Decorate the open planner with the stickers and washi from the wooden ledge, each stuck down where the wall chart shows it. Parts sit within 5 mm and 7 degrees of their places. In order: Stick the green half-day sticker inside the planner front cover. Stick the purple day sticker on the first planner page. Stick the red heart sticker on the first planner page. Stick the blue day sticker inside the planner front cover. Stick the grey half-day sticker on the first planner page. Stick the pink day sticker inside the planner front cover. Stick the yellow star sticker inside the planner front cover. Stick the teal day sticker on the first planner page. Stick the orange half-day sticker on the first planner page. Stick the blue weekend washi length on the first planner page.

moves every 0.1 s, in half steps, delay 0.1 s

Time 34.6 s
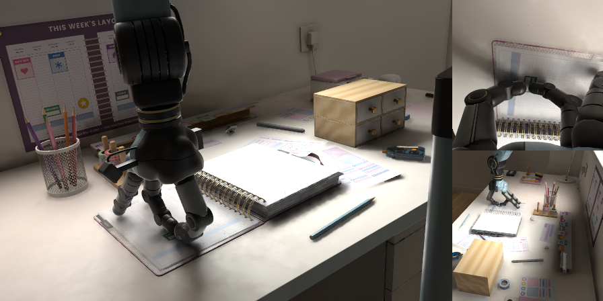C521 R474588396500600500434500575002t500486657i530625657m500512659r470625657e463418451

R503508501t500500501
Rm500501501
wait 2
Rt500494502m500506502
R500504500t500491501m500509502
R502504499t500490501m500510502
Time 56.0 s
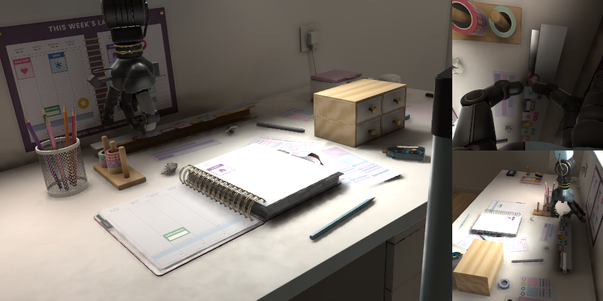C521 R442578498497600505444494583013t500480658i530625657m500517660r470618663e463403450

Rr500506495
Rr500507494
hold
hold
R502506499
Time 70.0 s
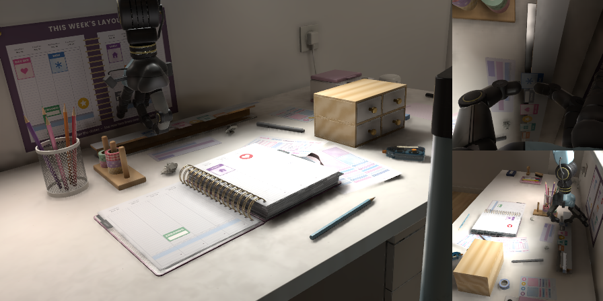C521 R451581503496600505444493582021t500477658i530625657m500521660r470624657e470406455

R498512501
hold
hold
Rt500502500m500499501
R500504500t500505500m500496501
hold
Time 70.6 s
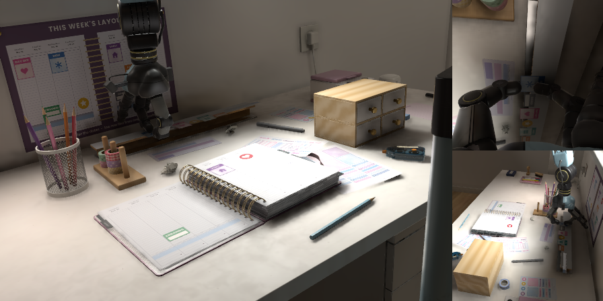C521 R451582503496600506444493582019t500477658i530625657m500520659r470624657e470407456

Rt500505500m500496501
Rt500500499i500499501m500499500r500500501
Rt500501499i500495504m500498500r500497503
Rt500501499i500493506r500494505
Ri500493506r500493506
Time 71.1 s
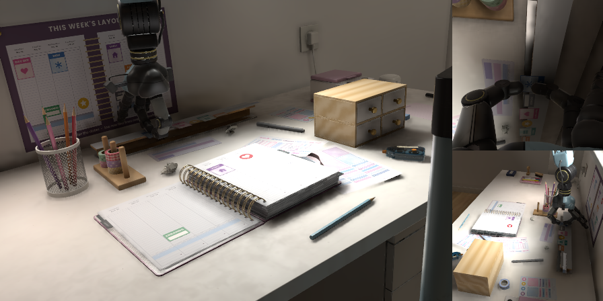C521 R450582503496600506444493582012t500480658i530622659m500516658r470623658e470407456

R500502500i500492506r500492506
Rt500502499r500493505
Rr500493505
R500502500496500498500i500496502m500499501
R498500501495500496500
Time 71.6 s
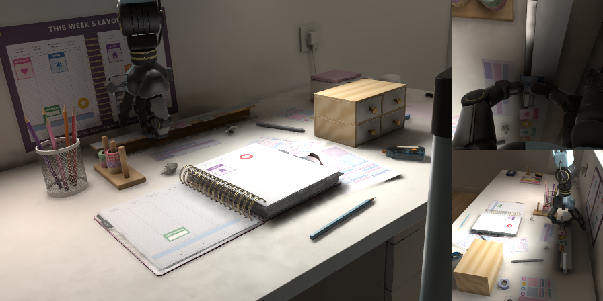C521 R450582503496600505444493582011t500481658i530613666m500515658r470613666e470408455

R498500501494500494500
R498500501492500495500e482512490
hold
hold
R500500500
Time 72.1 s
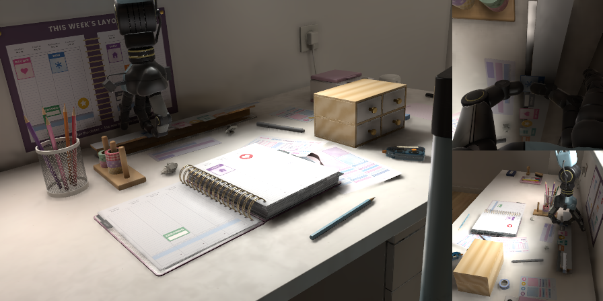C521 R450582503499600501444499583010t500481658i530610667m500515659r470611667e467409454

R498496501
R498490501
R498484501t500503499m500499500r500499501
R500478500
R500476500
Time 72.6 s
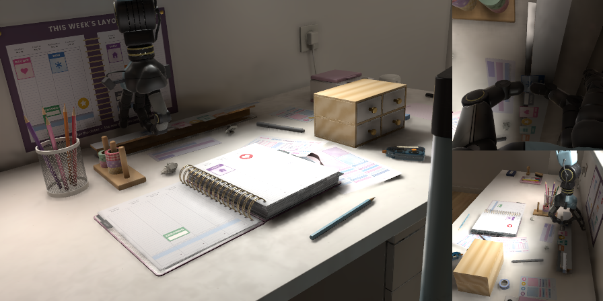C521 R450579503499600501444499583008t500483657i530610667m500514659r470611668e467406453

R502484499m500499500
Rt500501500
R500498500m500499500
Ri500501500r500501499
Ri500502499r500502498
